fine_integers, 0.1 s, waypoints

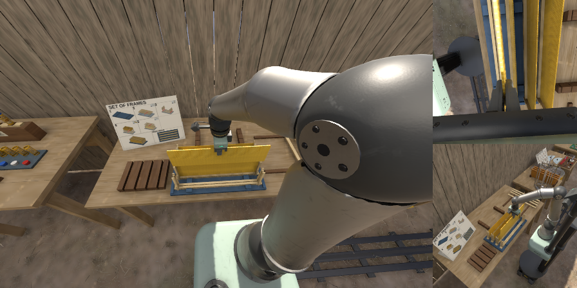R 377 109 271, 1 0 -100, 100 0 1, 3. Base. Camera 9 144 761, 64 -4 -76, -6 -100 0
37716,10884,27099,22114,22209,93,257,0,0,0

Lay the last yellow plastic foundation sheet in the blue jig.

35237,11143,24299,22161,22258,11,0,-4,-8,0
